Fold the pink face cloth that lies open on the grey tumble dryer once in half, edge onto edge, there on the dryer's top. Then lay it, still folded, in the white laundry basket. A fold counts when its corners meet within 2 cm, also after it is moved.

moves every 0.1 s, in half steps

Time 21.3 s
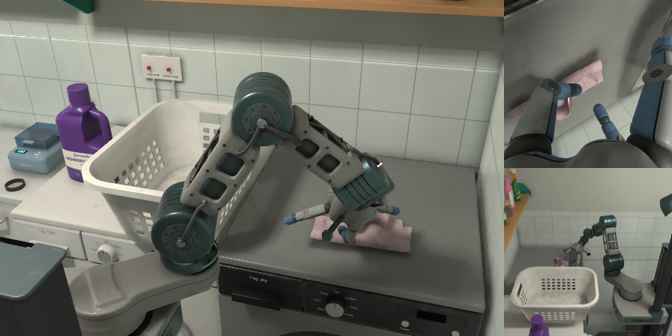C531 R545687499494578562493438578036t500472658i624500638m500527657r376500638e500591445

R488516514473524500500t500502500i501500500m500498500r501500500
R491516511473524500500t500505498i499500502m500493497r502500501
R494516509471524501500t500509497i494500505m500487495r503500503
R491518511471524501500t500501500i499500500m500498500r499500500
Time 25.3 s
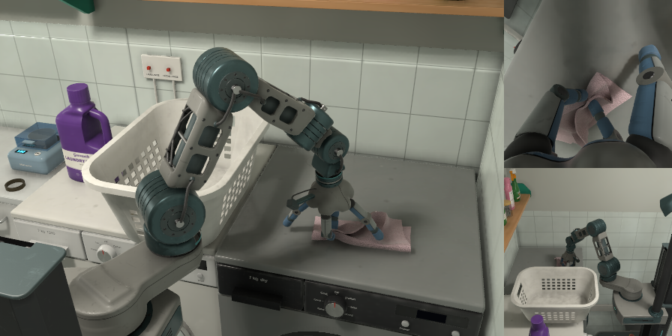C531 R541700504510599513532484593008t500487657i612500647m500513656r388500647e485590471

R499500498t500497501i507500495m500503501r493500495
R498500497t500492501i509500493m500508501r492500494
R499500496t500490501i509500493m500511501r491500493
R499498496500498500500t500492500
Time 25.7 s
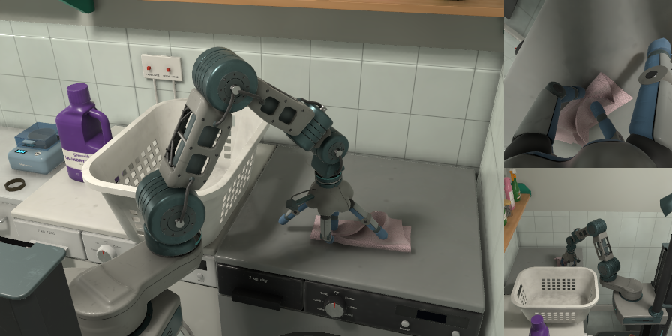C531 R541700503510599513532484593024t500478658i622500640m500521657r378500640e485589471

R501486494507490500500
R504472495513480498500
R511470492518476497500
R518476495519474499500
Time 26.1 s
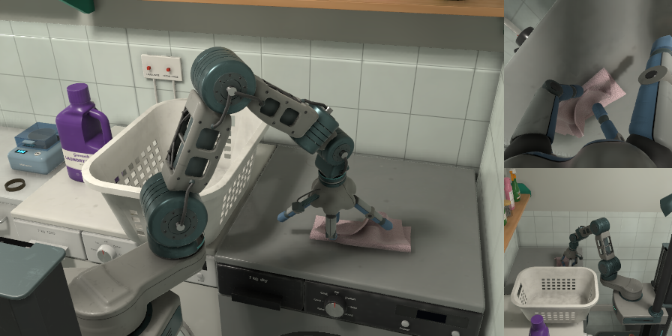C531 R542695503510597522521476595030t500476657i624500638m500525657r376500638e484588465

R530482498519474499500
R536488499519474499500
R536492499519476499500
R532494500516480499500
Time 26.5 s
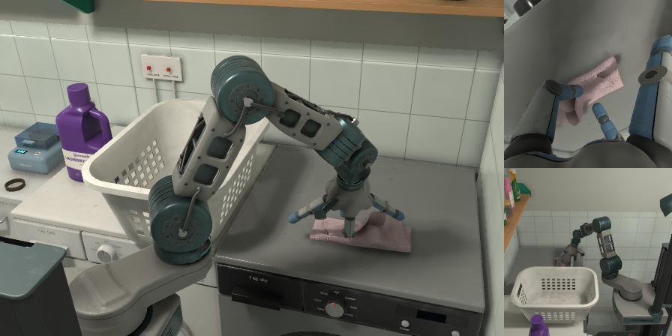C531 R550692503504593538501462593030t500476657i624500638m500525657r376500638e492590459

R519496499
R506498501504498499500
hold
R499500498500500500500
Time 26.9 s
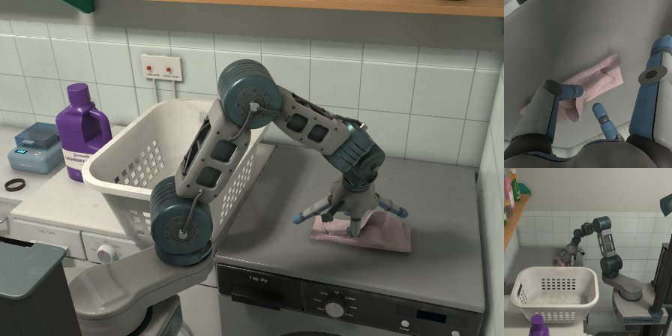C531 R551691503503591541498459591030t500476657i624500638m500525657r376500638e495591457

hold
R500500500
R501500502500496500500
R508502501502484499500
R517504503502472499500
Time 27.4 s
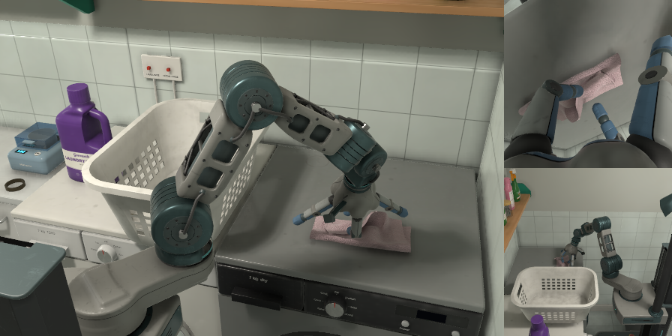C531 R552692503501591541493459591030t500476657i624500638m500525657r376500638e497592457

R519504503502466499500
R517504503503466498500
R514504502503466498500
R512508504503468498500
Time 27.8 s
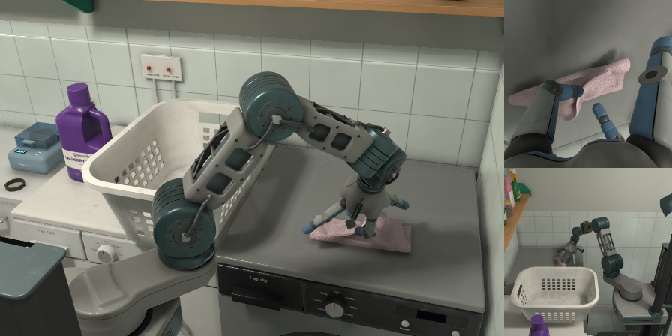C531 R555692504492591541470458586030t500476657i624500638m500525657r376500638e505597456

R512516506503474498500
R507522507502482499500
R499524508503488500500
R491524509504492502500
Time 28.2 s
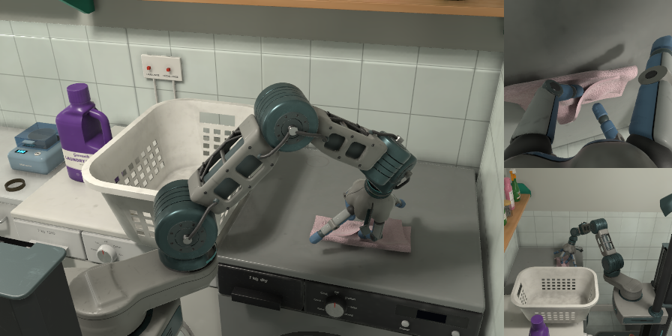C531 R556697505486590541457457579030t500476657i624500638m500525657r376500638e511602456

R484514509
R478504510
R475500513
R479500512503500500500
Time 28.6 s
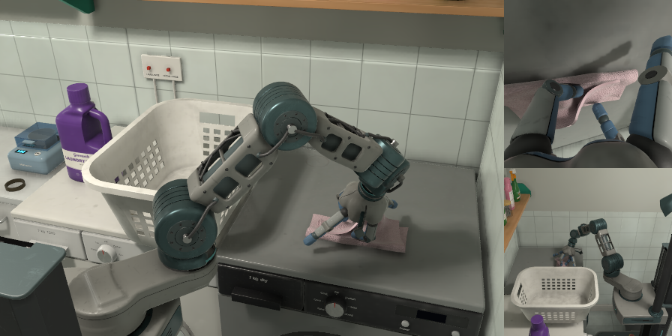C531 R552698508485589542456456578030t500476657i624500638m500525657r376500638e510601457

hold
R496498501
hold
hold
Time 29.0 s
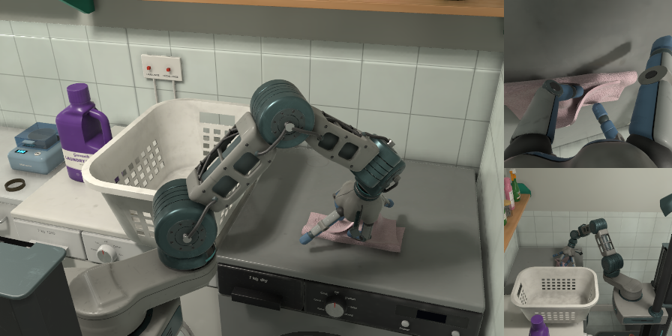C531 R551698508485589543456455577030t500476657i624500638m500525657r376500638e509600457

hold
R498502501493502493500t500504500m500495500
R497502502487502485500
R493500505485502486500t500504500
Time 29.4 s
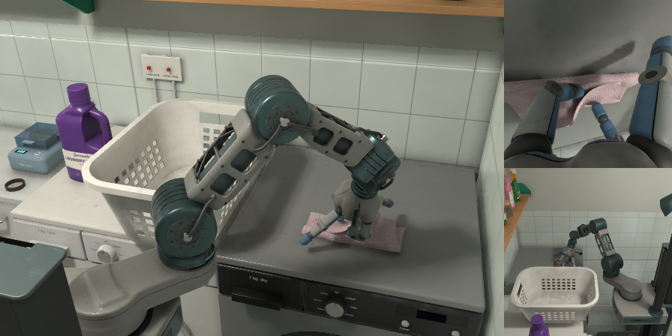C531 R551699508490591539454461580024t500478657i624500638m500522657r376500638e506598460

R496500501486502490500t500505500m500495500
R499502498489502495500m500495500
R497500500493500497500t500504500m500495500
Rt500505500m500495500
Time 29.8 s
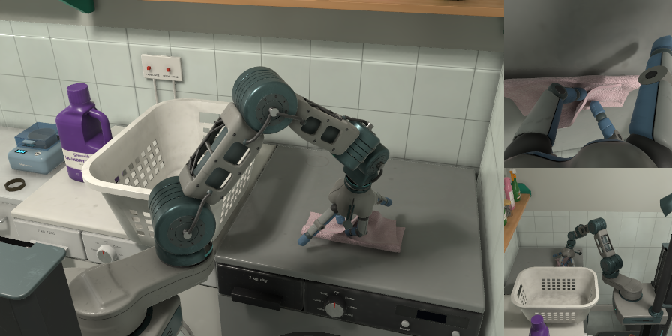C531 R550699508494594532453469583014t500483657i624500638m500516657r376500638e502596463

Rm500495500
Rt500505500m500495500
R500498500t500505500m500495500
Rt500505500m500495500
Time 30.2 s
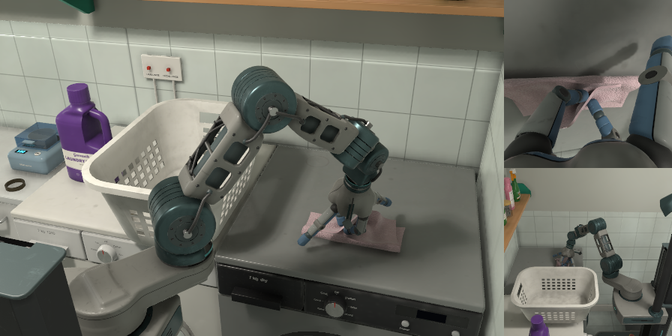C531 R550699508494595532453469583004t500488657i624500638m500512658r376500638e501596463

Rt500505500m500495500
Rt500506499m500493499
Rt500507499m500492499
Rt500507496m500490495
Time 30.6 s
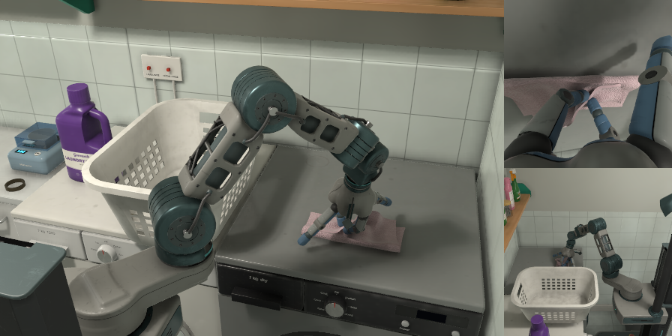C531 R550699508494595532453469583001t500490660i624500638m500510660r376500638e501596463

Rt500514492i497500503m500481489r503500503
Rt500520489i493500506m500473483r507500506
Rt500520489i493500506m500473483r507500506
Ri493500506r507500506
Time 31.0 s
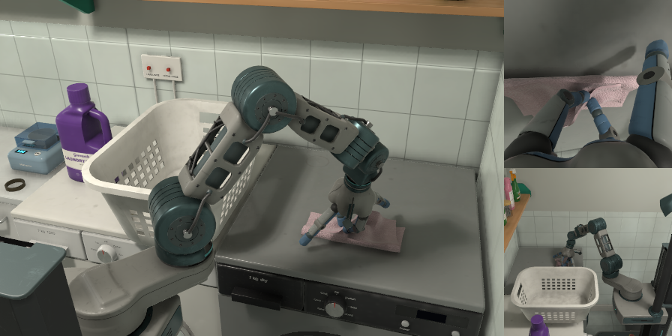C531 R550699508494595532453469583000t500492659i618500643m500509659r382500643e501596463

Ri493500505r507500505
Ri493500505r507500505
Ri493500505r507500505
Ri493500505r507500505
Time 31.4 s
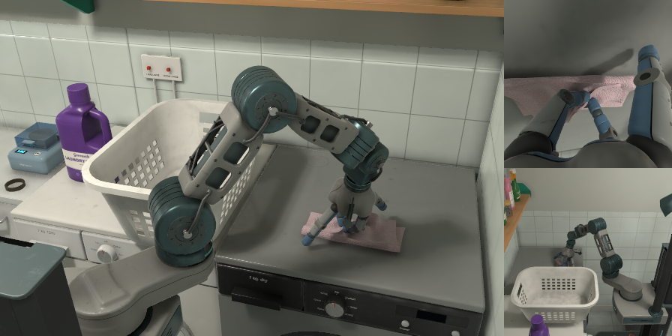C531 R550699508494595532453469583000t500492659i611500649m500510660r389500648e501596463

Ri493500504r507500505
Ri497500502r504500502
Rr500500499
Ri498500501r498500499
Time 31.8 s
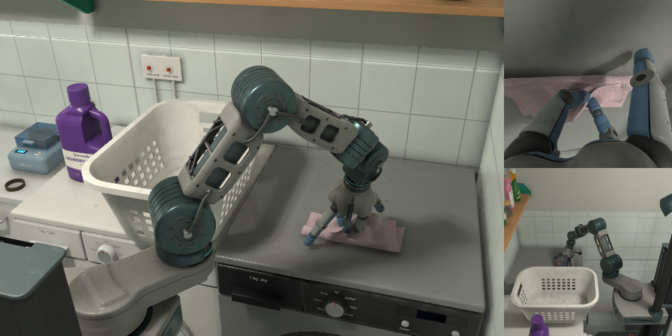C531 R550699508494595532453469583000t500493659i606500652m500510660r394500652e501596463

Ri499500500r503500502
R498490504496516501500r505500503
R495476511490536502500i498500501r501500501
R491468516485548503500i496500502r500500499
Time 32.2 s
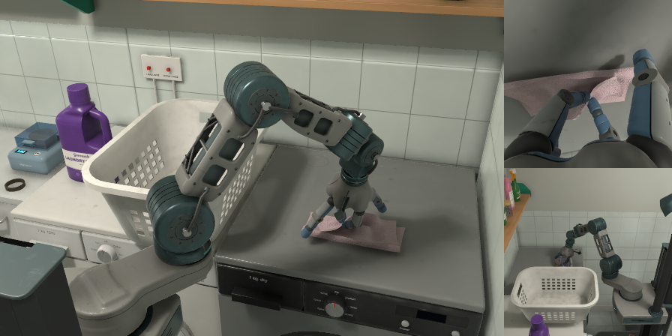C531 R549695509498596528468473591000t500493659i604500653m500510660r396500653e498594464

R491470516483550504500i495500502r499500499
R493474515486552505500r499500499
R496478515489552505500i496500502r503500502
R496480515487552506500r504500502
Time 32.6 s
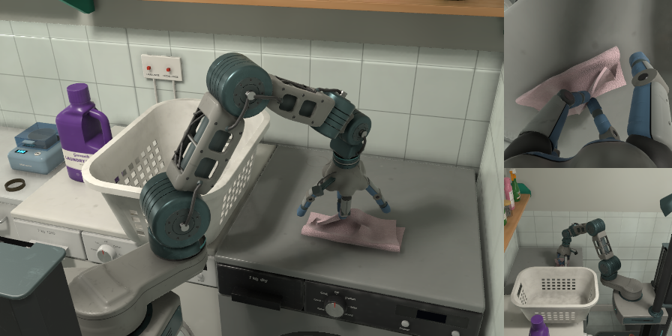C531 R548691512503598519502481598000t500493659i599500655m500510660r396500653e491592470

R498482514487552506500
R496482515489552505500r501500500
R496482515489552505500r502500501
R498486511493536505500r503500501
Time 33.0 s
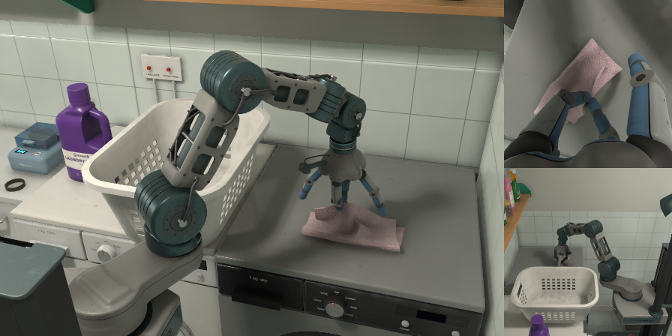C531 R547686515504600509543490590000t500493659i597500656m500510660r400500655e488592475

R499496506497516502500
hold
R498500501
hold
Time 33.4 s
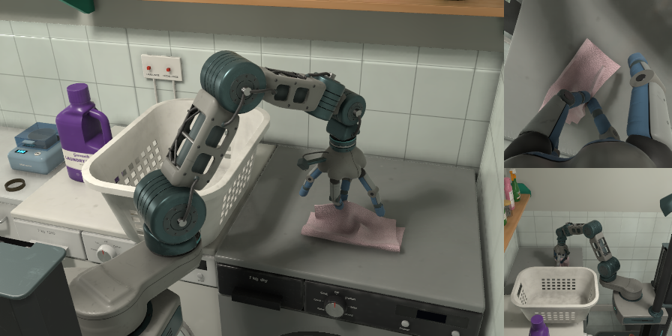C531 R547686515504600508546491588000t500493659i597500656m500510660r403500656e488593476

hold
hold
R498498514495514503500
R497498527490528507500
R496502537489530508500
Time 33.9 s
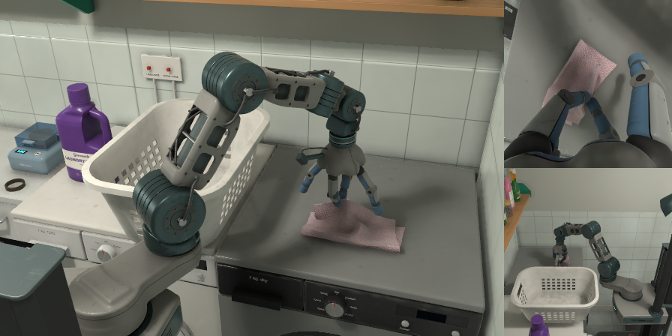C531 R547686518502600504555496583000t500492659i597500656m500510660r403500656e489595480

R498508536489524508500
R500512534489516508500
R501516533490510507500
R502512520493504505500
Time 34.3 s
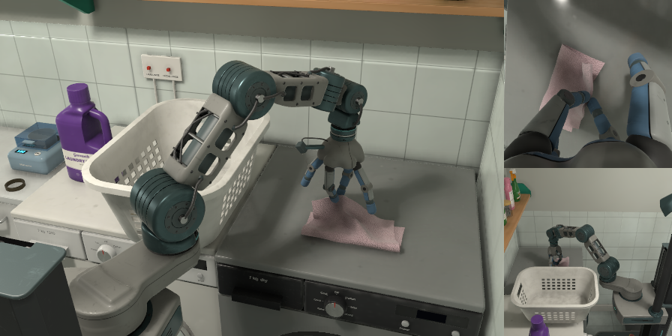C531 R546688525496600496566506575000t500492659i597500656m500510660r403500656e493602488

hold
hold
hold
hold
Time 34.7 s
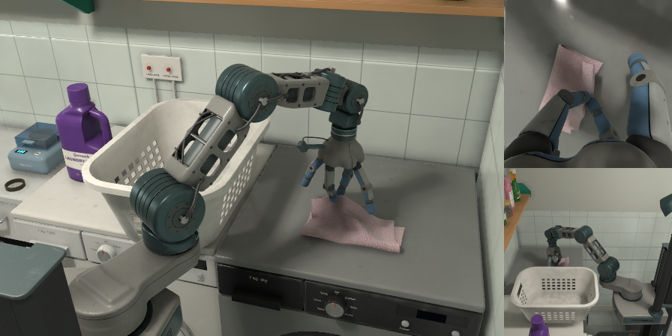C531 R547689526495600494566507575000t500492659i597500656m500510660r403500656e494603489

hold
hold
R491502509498488497500
R486506515497476495500
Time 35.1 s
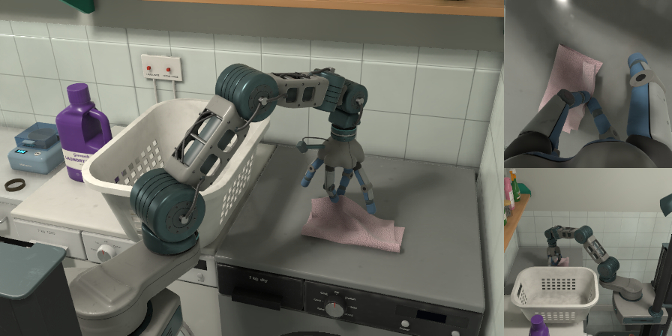C531 R547689526496600494565507576000t500492659i597500656m500510660r403500656e493603489

R483514514495474493500
R490524507495476493500
R496530501495476493500
R499532498495478493500
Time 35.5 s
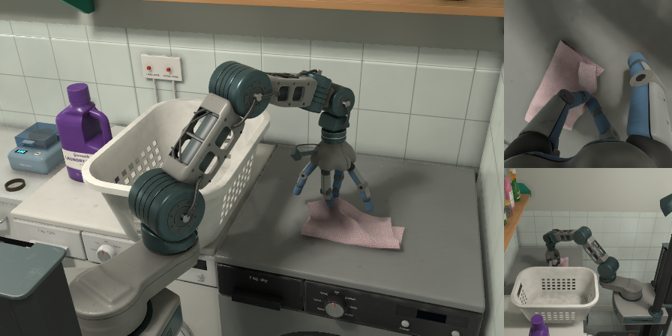C531 R544693528502600491548507587000t500492659i597500656m500510660r403500656e490603492

R500532497497480495500
R500528497498482494500
R500516497
R498504501
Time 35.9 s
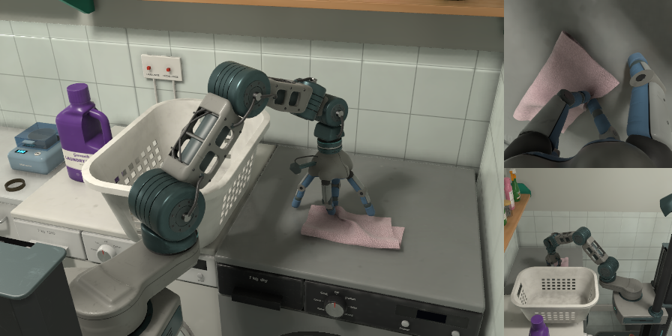C531 R544699528507599490537507593000t500492659i597500656m500510660r403500656e490603493

hold
R500500500
hold
Rt500517490
R501500502t500508493i507500496m500483488r493500497
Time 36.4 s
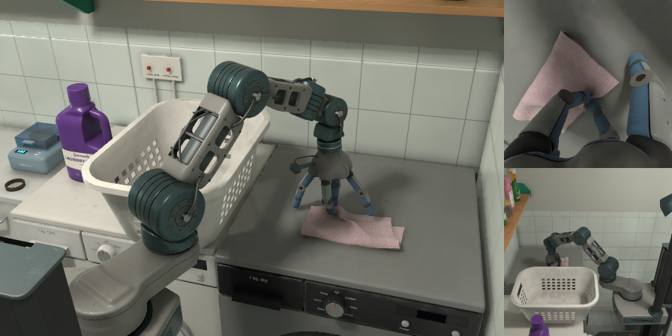C531 R544699528507599490538507592000t500492659i597500656m500510660r403500656e490603493

R501500504t500491498i518500489m500503495r485500492
R501500504t500482499i519500488m500518498r477500485
R501496504500498500500t500478500i515500490m500520499r481500486
R502480503504492499500i512500491
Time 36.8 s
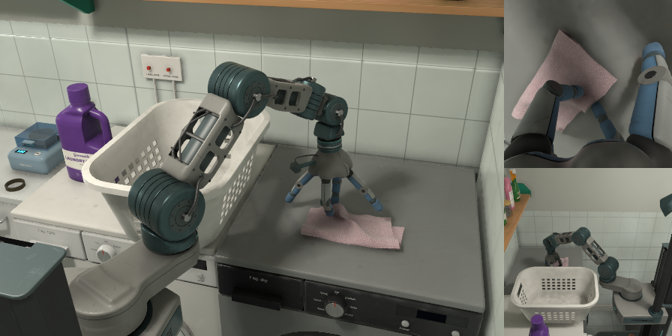C531 R545698529507599490536507593033t500473657i616500644m500525658r381500642e490604494

R506464501508486497500t500493500i509500493m500508500r493500494
R512460496508480497500t500499500m500502500
R519466496508472497500
R529480497504458499500t500501500
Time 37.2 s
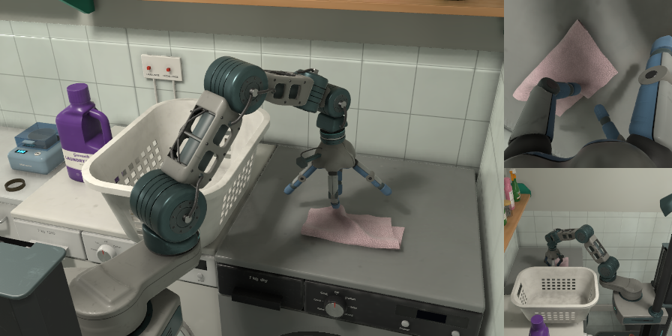C531 R548691529511599497519500598041t500470657i624500638m500530658r376500638e489599489

R537490494500446500500
R542498490500442500500
R545502491500440500500
R546504490499440498500
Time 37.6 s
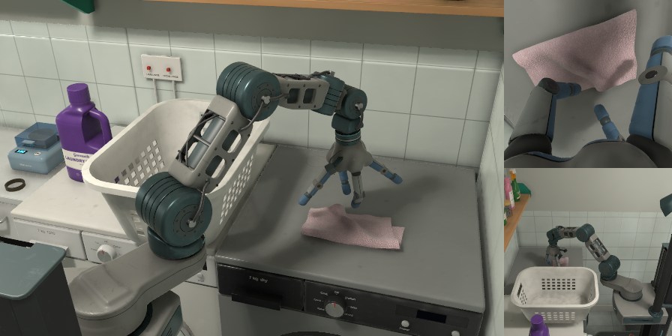C531 R557690527511599501475501597040t500471657i624500638m500530658r376500638e495601486

R546504490499440498500
R546504490499440498500
R546504490499440498500
R546504490500440500500
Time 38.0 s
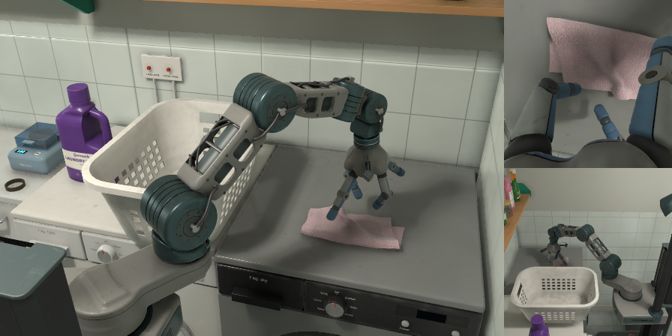C531 R566691525510599504440503580040t500471657i624500638m500530658r376500638e502606483

R545504491500438500500
R546504490499440498500
R546504490499442498500
R543504492500444500500
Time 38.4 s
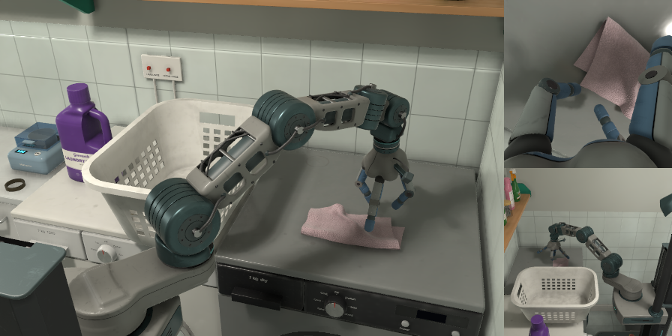C531 R577692523507599508409503541040t500471657i624500638m500530658r376500638e511614480

R538504491502450499500
R523502494502470499500
hold
hold
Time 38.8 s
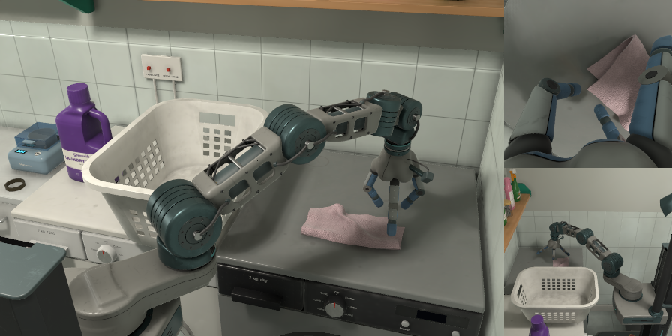C531 R581692522506599509403503523040t500471657i624500638m500530658r376500638e516621478

R500500500
R500504500
R500518503497500502500
R496532505495500506500
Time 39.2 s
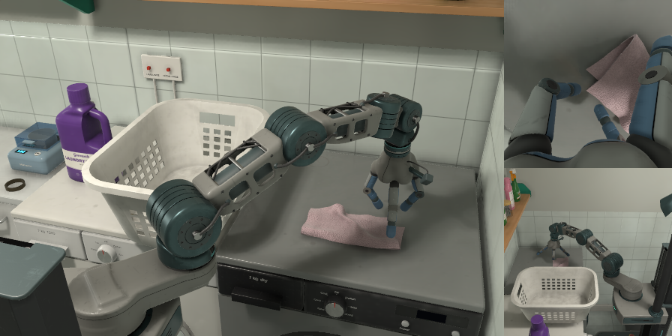C531 R580695522504600508403502523040t500471657i624500638m500530658r376500638e517622478

R497536507495500506500
R498532501498500504500
R500526500
R500524500
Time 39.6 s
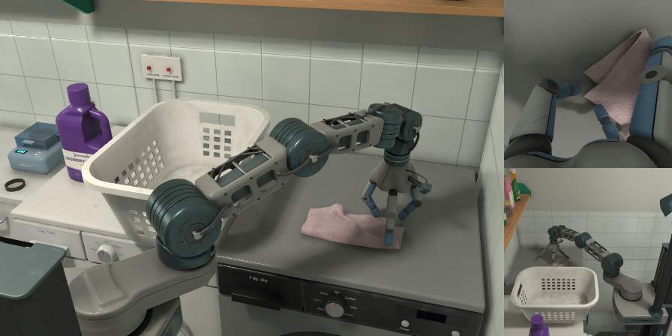C531 R580702523502600506403500523040t500471657i624500638m500530658r376500638e518629480

R500514500
hold
hold
hold
Rt500504500m500496500
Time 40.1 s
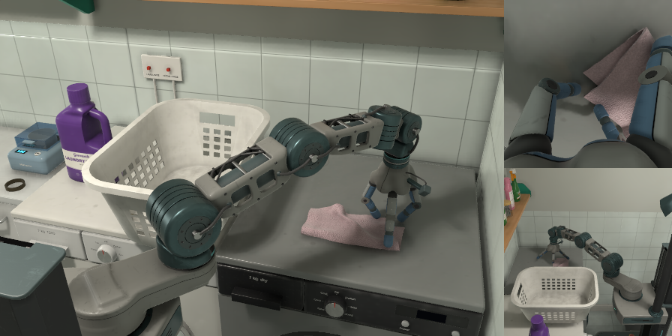C531 R580702523502600507403500523039t500471657i624500638m500528657r376500638e519629480

hold
Rt500505500
Rt500505500m500496500
Rt500505500m500497501
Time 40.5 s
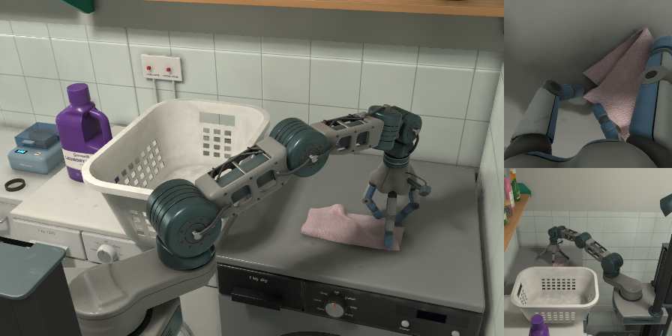C531 R580702523502600507403500523028t500477657i624500638m500524657r376500638e518629480

Rt500505500m500497501
Rt500505500m500497501
Rt500505500m500496500
Rt500505500m500496500
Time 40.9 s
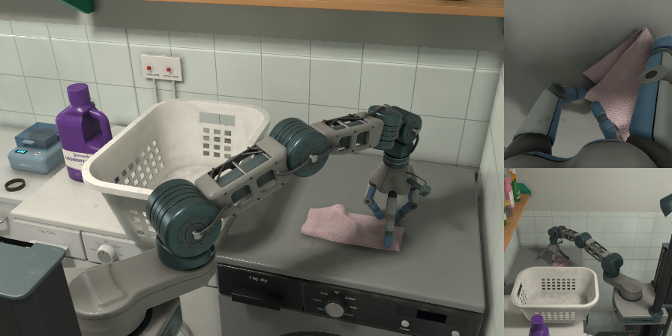C531 R580702523502600507403500523019t500482657i624500638m500520657r376500638e518629480

Rt500505500m500496500
Rt500505500m500496501
Rt500506499m500495500
Rt500507499m500500499
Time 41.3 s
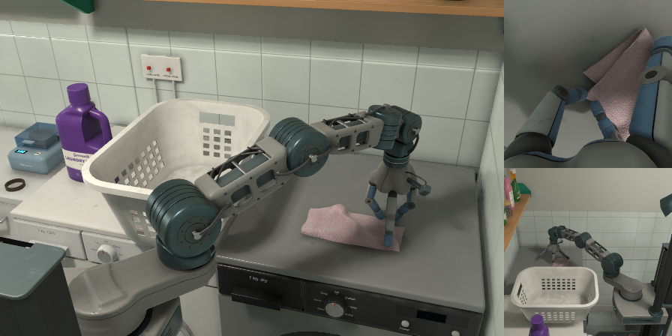C531 R580702523502600507403500523013t500487658i624500638m500519659r376500638e518629480

Rt500503499m500497499
Rt500507496i499500501m500488495r502500502
R500506500498500501500t500511493i495500504m500480491r507500506
Rt500515491i493500506m500475487
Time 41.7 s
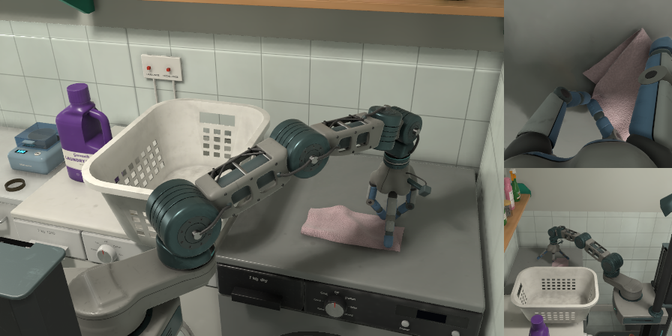C531 R580703523501600506403500523000t500494654i621500641m500509654r379500641e519630480

Rt500509495i493500506m500484491r507500506
Ri493500505r507500505
Ri493500505r507500505
Ri493500505r507500505
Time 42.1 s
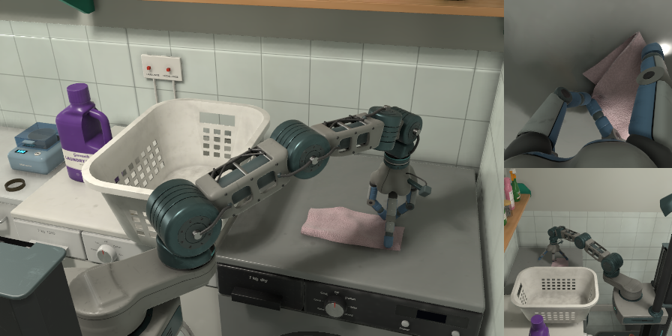C531 R580703523501600506403500523000t500494654i614500646m500508654r387500647e519631480

Ri493500505r507500505
Rt500508495i493500505r507500505
Ri493500505r507500504
R501490502500500497500i493500505r503500502
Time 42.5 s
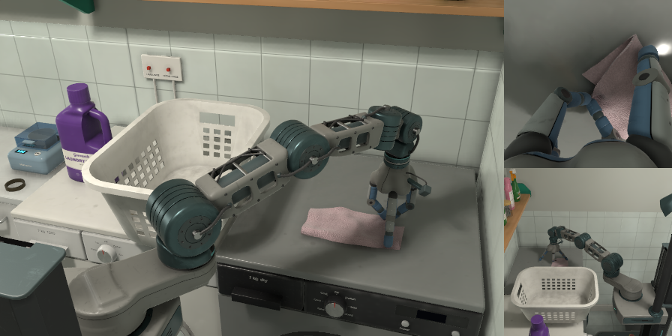C531 R580702522501600505403500523000t500494654i610500649m500508654r395500653e519631480

R500470500498498497500i494500503
R503460490497494495500i499500501r502500501
R508462477494488492500i501500499r501500500
R512480465491482491500i497500501r500500499
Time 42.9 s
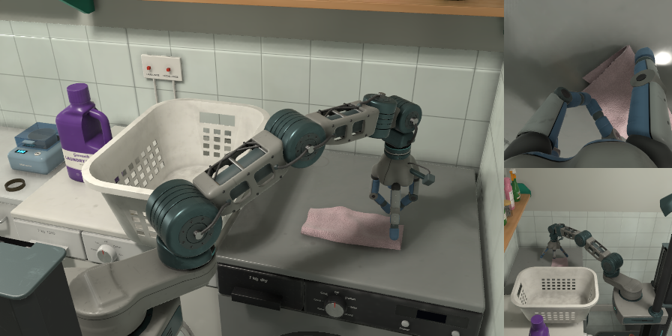C531 R581696520505600503402504519000t500494654i607500651m500508654r397500654e516625481

R511500463490480492500i498500501r501500500
R508518473494484495500t500499503i518500486m500502503r479500485
R504526485
R501522494m500500503
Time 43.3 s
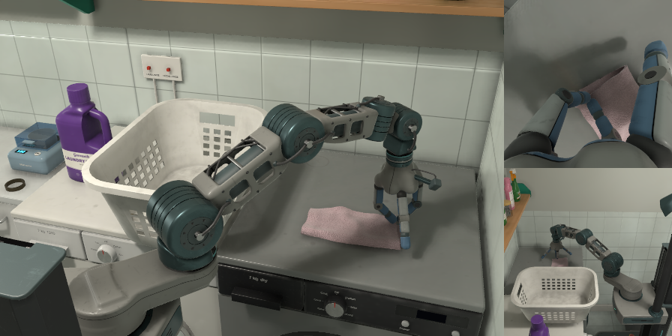C531 R583698514509600500401509507000t500493657i618500644m500510657r383500644e516621479

R500512500t500501501m500497501
Rm500495500
Rt500505500m500494500
Rt500506499m500493499
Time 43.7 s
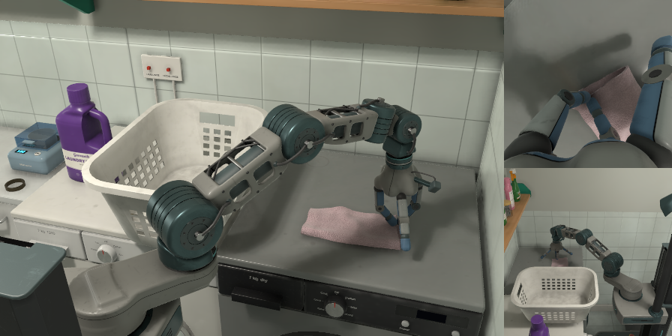C531 R583700514509600500401509508000t500493659i624500638m500509659r376500639e516621479

Rt500505498
Rt500509495i498500502m500486493r501500501
Rt500515492i494500505m500478487r504500504
Rt500518489i493500506m500473482r507500506
Ri493500505m500474483r507500506
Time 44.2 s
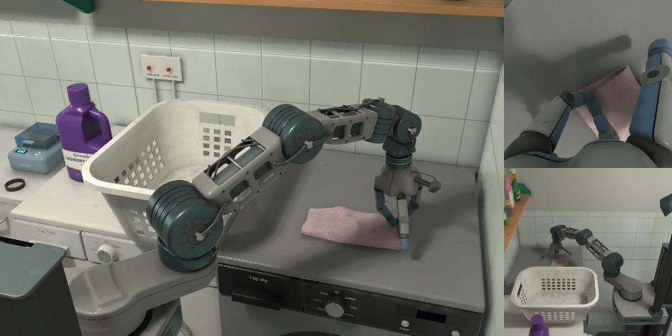C531 R583700514509600500401509508000t500495659i620500642m500508660r379500641e516621479

Ri493500505r507500506
Ri493500505r507500505
Ri493500505r506500505
Ri493500505r505500504
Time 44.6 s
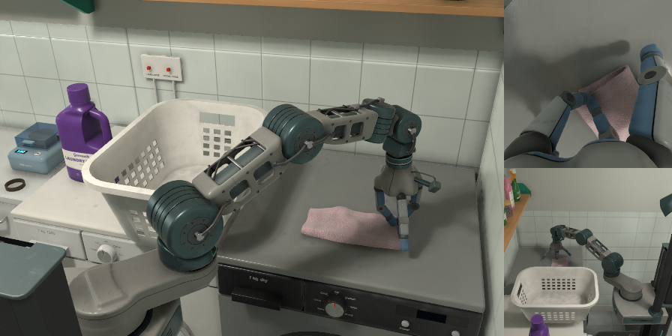C531 R583700514509600500401509508000t500495658i612500648m500508660r388500648e516621479

Ri493500504r506500504
Ri493500504r502500502
Ri492500504
Rr501500500
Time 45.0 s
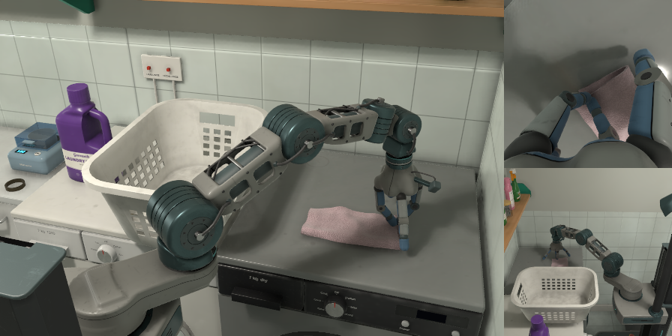C531 R583700514509600500401509508000t500495658i604500652m500508660r391500651e516621479

Ri494500503r499500500
Rr501500500
Ri497500502r503500502
Rr502500501
